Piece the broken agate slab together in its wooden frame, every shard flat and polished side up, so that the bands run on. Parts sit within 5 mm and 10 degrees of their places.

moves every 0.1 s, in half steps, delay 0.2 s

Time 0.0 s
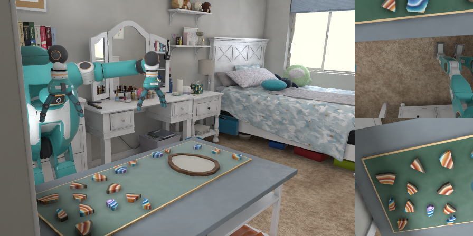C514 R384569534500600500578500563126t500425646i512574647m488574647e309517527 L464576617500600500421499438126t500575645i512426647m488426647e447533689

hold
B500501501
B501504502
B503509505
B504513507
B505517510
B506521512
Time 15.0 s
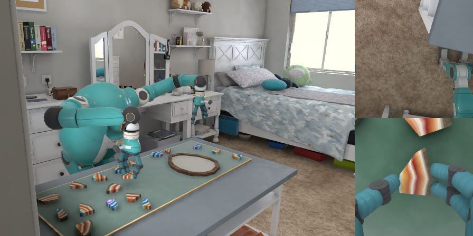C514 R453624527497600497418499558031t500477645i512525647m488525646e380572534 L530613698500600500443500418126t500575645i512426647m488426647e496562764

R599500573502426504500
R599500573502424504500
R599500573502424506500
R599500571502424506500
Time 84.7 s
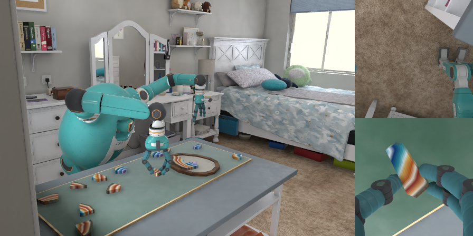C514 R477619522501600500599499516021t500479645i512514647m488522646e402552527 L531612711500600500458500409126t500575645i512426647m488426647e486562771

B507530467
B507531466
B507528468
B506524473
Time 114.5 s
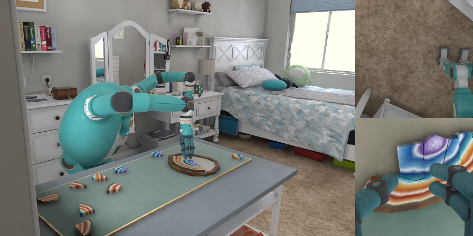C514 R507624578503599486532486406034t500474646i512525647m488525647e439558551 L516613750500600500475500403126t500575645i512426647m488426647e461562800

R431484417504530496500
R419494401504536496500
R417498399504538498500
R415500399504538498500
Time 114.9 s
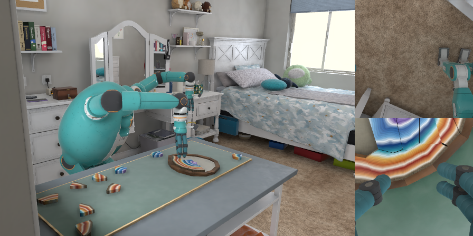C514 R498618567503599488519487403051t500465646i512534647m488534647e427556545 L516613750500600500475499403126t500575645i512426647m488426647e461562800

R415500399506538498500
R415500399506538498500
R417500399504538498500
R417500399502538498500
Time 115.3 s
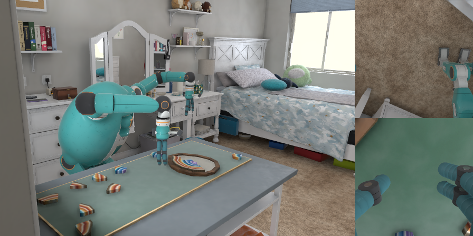C514 R480618546502600491491491401052t500465646i512534647m488534647e404558539 L516613750500600500475499403126t500575645i512426647m488426647e461562800

R417500399504538498500
R417500399504538500500
R415500399504538500500e448508506
R415500399504538500500
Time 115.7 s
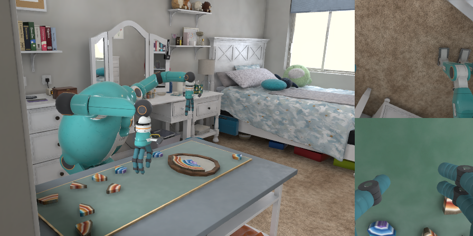C514 R462618524502600494463495407052t500465646i512534647m488534647e386558539 L516613750500600500475500403126t500575645i512426647m488426647e461562800

R417502401504538498500
R415502399502538500500
R417500401502538500500
R419500403502538502500
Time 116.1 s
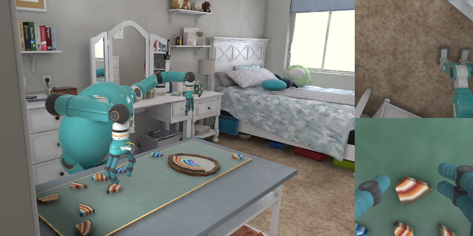C514 R443618503501600497438498421052t500465646i512534647m488534647e377559540 L516613750500600500475500403126t500575645i512426647m488426647e461562800

R423500407502536502500
R441500428502526500500
R458500450500518500500
R480498474
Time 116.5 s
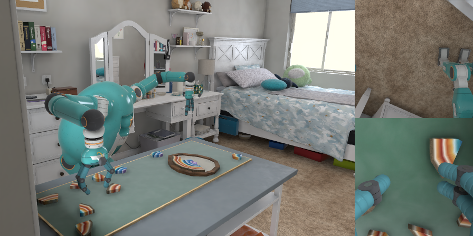C514 R426618482500600500419500441052t500465646i512534647m488534647e378559540 L516613750500600500475500403126t500575645i512426647m488426647e461562800

R494498492500504502500
R500500500
hold
R500504500
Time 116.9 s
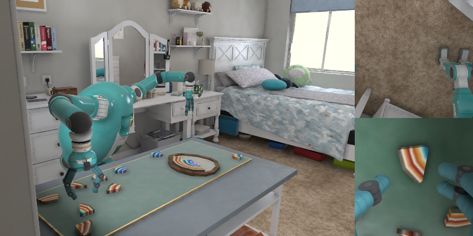C514 R420618475500600500414500448052t500465646i512534647m488534647e381559539 L516613750500600500475500403126t500575645i512426647m488426647e461562800

R500518500
R500534502500502500500
R500552502498504498500
R498560502498504498500
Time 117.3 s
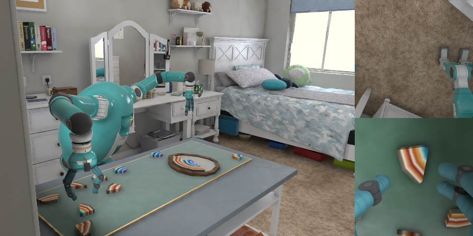C514 R420620475500600500414500449052t500465646i512534647m488534647e381559539 L516613750500600500475500403126t500575645i512426647m488426647e461562800

R498552500500504500500
R502536500
R502518500
hold
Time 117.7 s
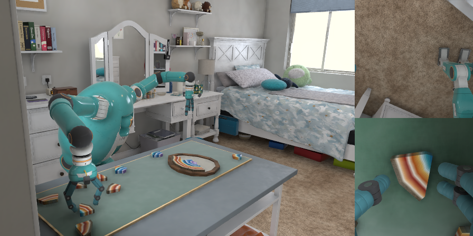C514 R420631476500600500413500451052t500465646i512534647m488534647e381560539 L516613750500600500475500403126t500575645i512426647m488426647e461562800

R498500500
hold
Rt500504500i500496500m500495500
Rt500505500i500495500
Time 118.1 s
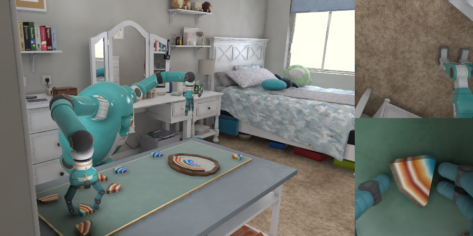C514 R420633476500600500413500451052t500465646i512534647m488534647e382560539 L516613750500600500475500403126t500575645i512426647m488426647e461562800

Rt500505500i500495500m500495500
Rt500505500i500495500m500494500
Rt500506500i500495500m500494500
Rt500506500i500495500m500494500
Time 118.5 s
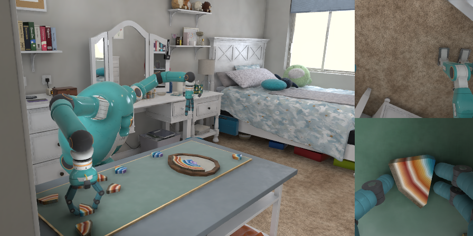C514 R420633476500600500413500451043t500469646i512530647m488529647e382560539 L516613750500600500475500403126t500575645i512426647m488426647e461562800

Rt500501500i500499500m500494500
Rm500498500
Rt500506498i500496499m500497499
Rt500511497i500493498m500495498
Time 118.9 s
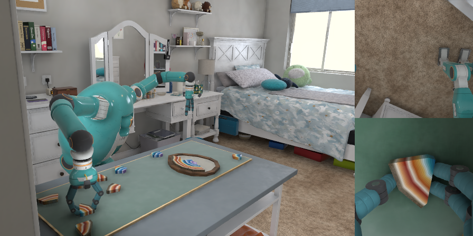C514 R420633476500600500413500451036t500472646i512528647m488524647e382560539 L516613750500600500475500403126t500575645i512426647m488426647e461562800

Rt500514496i500491498m500492497
Ri500491498
hold
Rt500511497i500490498
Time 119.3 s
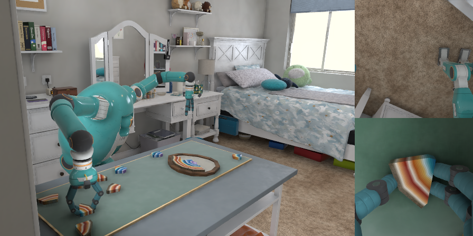C514 R420633476500600500413500451034t500474645i512527647m488523647e382560539 L516613750500600500475500403126t500575645i512426647m488426647e461562800

hold
R500496500
R500474500
R508454506500502500500e488502502
R540454532500516500500
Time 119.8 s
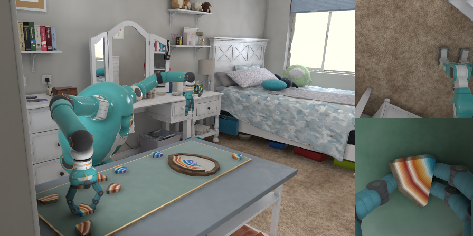C514 R420633476500600500413500451034t500474645i512527647m488523646e382560539 L516613750500600500475500403126t500575645i512426647m488426647e461562800

R574468559498532500500
R591484573498542500500
R599496579498546500500
R603500583498546500500
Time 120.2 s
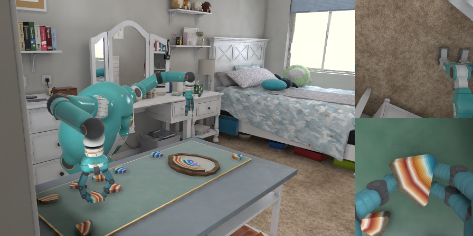C514 R431624484500600499406500465034t500474645i512527647m488523646e379560539 L516613750500600500475500403126t500575645i512426647m488426647e461562800

R601500581498546498500
R601500581498546498500
R601500581498546498500
R601500581500546498500
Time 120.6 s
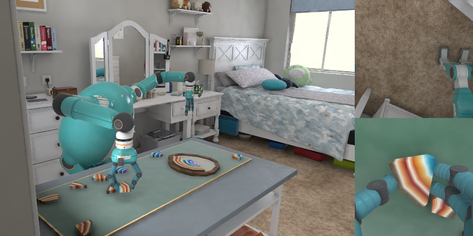C514 R452624501500600497400500498034t500474645i512527647m488523646e385559539 L516613750500600500475500403126t500575645i512426647m488426647e461562800

R601500581500546498500
R601500581498546498500e580494507
R601500581498546496500
R601496581498546496500
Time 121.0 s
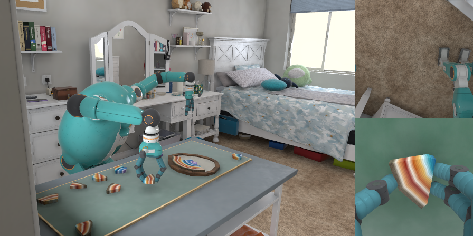C514 R474624519499600496405501531034t500474645i512527647m488523646e399560538 L516613750500600500475500403126t500575645i512426647m488426647e461562800

R599500581498546498500
R601500581498546496500
R601500581498546496500e598496541
R601498581498546496500
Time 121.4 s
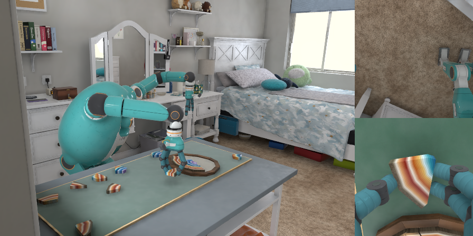C514 R496624536499600494420503561034t500474645i512527647m488523646e419559541 L516613750500600500475500403126t500575645i512426647m488426647e461562800

R601498581496546496500
R597500579496544496500
R591500573498542496500
R572502557498534496500
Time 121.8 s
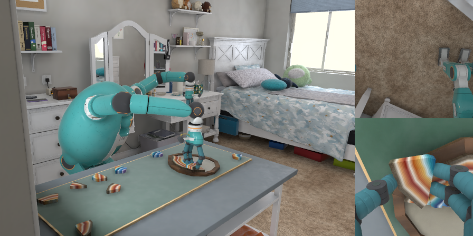C514 R517624553500600492445507583034t500474645i512527647m488523646e440559552 L516613750500600500475500403126t500575645i512426647m488426647e461562800

R548506538498522496500
R522504518500510498500
hold
hold
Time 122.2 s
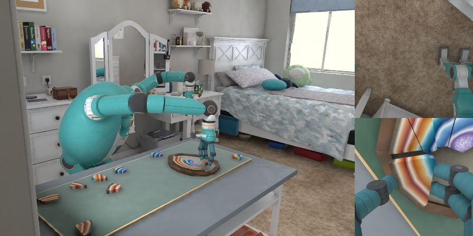C514 R531625564500600490465509593034t500474645i512527647m488523646e456561565 L516613750500600500475500403126t500575645i512426647m488426647e461562800

hold
R500506498498500500500
R500512498498500502500
R500516500
